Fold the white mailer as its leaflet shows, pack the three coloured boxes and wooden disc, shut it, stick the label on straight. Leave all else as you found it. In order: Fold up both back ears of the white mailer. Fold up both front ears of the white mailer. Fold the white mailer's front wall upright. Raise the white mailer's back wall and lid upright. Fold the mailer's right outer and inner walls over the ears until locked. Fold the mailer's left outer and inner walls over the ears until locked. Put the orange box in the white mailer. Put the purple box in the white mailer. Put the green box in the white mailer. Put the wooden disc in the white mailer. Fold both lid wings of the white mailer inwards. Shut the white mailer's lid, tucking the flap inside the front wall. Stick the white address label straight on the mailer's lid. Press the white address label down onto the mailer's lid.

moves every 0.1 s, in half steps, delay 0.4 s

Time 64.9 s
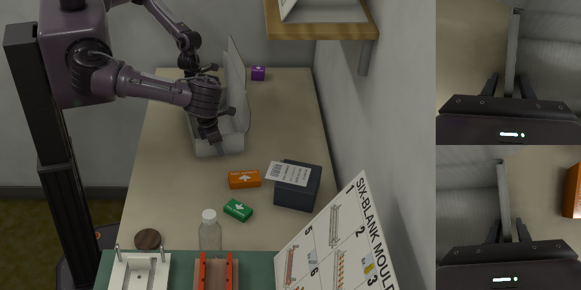C539 R500790594527596502519496402032e490688528 L485791665524597508519504402044e426688710

hold
R499500502499502496500 L504510495505496493497
R497486501501502498500 L499494496502496494500
R494462500502502501500e503476497 L498468495499498496500
R489438494501500504500 L491440497497500503500
R486418491502500507500 L484414496495500509500e492460512
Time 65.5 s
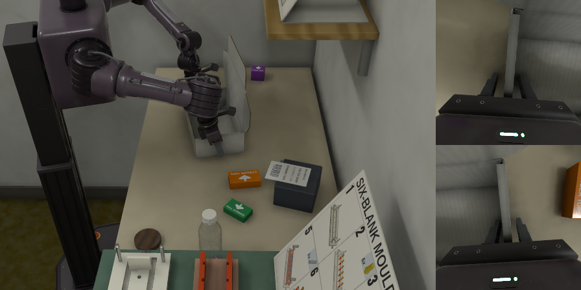C539 R500790594527596501519496402032e490688528 L485790665524597509519504402044e426688710

R488414485503500510540 L482406504495500509528e487454512
R505432462502502505540 L482422532494504504500
R523460436502502501540 L484446562496506501500
R536492424504504495540 L489478583498510495500
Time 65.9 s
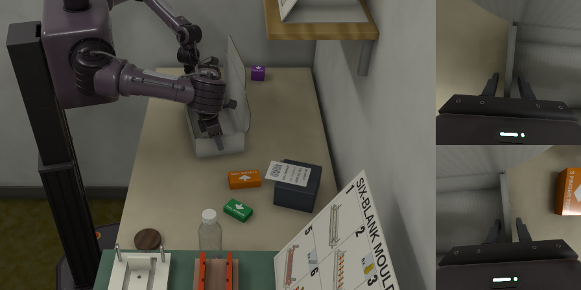C539 R499776593522597502519498402032e491681524 L483776665522597506520502402041e423683712

R542516419503504491532 L497502592500512489500
R542528417502504488500 L513514594499512485500
R544530418502504488500 L535514587500512483500
R544530418502506488500 L557512573502512484500
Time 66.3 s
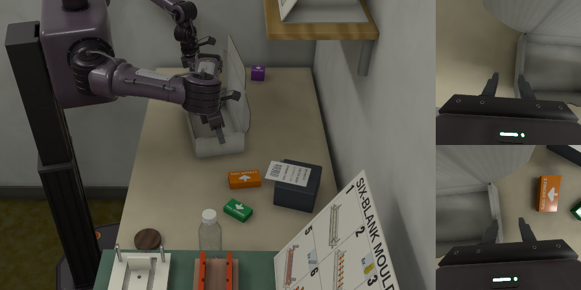C539 R504769579523597504517500401065e487676509 L481767680524597502514499401062e409677718

R542526424501506490500e465502449 L578510560501512485500
R526516452500502494500 L588508551501510485500
R509506482 L589506547501510485500
L588506546501510485500e560506486
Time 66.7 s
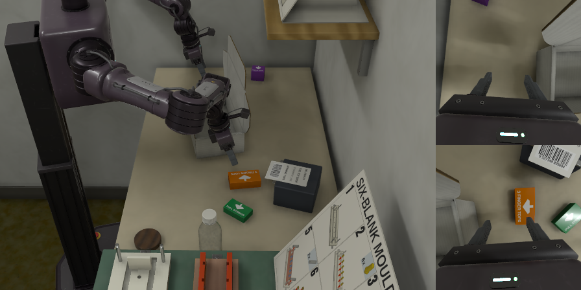C539 R513774564531595505514500401075e478678493 L488770696534594500506498400069e399677720

L588506546501510485500
L590504545501510485500
L588504544501512485500
L589504543501512485500
